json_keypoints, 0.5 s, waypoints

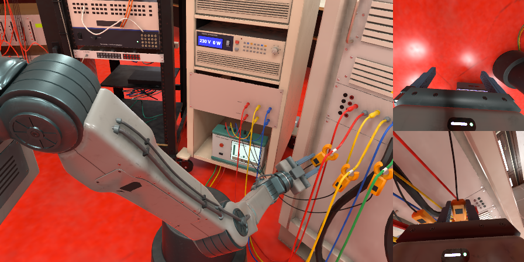R 548 -804 625, 51 -83 21, 66 54 53, 33. L 724 239 648, 0 0 -100, 0 -100 0, 110. Camera -288 -449 1258, 85 4 -53, 5 -100 1
{"right": {"points": [486.2, -704.2, 599.7, 530.3, -818.4, 610.6, 565.1, -789.8, 638.8]}, "left": {"points": [724.1, 239.2, 767.8, 723.9, 174.4, 647.6, 723.8, 304.4, 647.9]}}

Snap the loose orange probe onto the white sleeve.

{"right": {"points": [478.2, -707.2, 613.1, 525.5, -818.7, 626.8, 553.9, -795.5, 649.7]}, "left": {"points": [724.0, 239.3, 767.7, 723.9, 174.5, 647.6, 723.9, 304.5, 647.8]}}
